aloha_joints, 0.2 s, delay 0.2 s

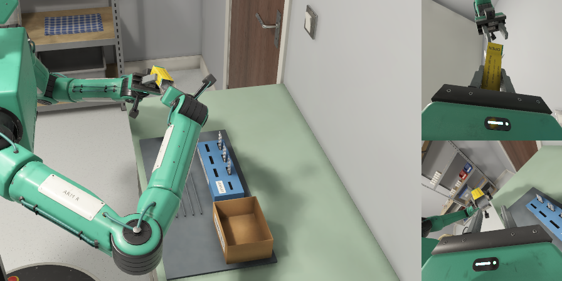R joints 76 42 -71 112 -64 41 1, 536 11 326, 1 92 -38, 82 -23 -53, 44. L joints 8 39 -22 121 -4 29 87, 503 140 307, 37 -72 59, 90 13 -41, 36. Torso joints 679. Base. Camera 352 -1312 1214, 16 77 -61, 98 -19 2
[0.134, 0.680, -0.388, 2.117, -0.070, 0.504, 1.521, 0.33, 1.324, 0.742, -1.239, 1.953, -1.123, 0.714, 0.011, 0.40, 0.679, 0.000, 0.000, 0.000]

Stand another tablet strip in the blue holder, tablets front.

[0.132, 0.679, -0.388, 2.118, -0.070, 0.504, 1.520, 0.28, 1.037, 0.578, -1.008, 1.835, -0.867, 0.793, -0.580, 0.40, 0.679, 0.000, 0.000, 0.000]
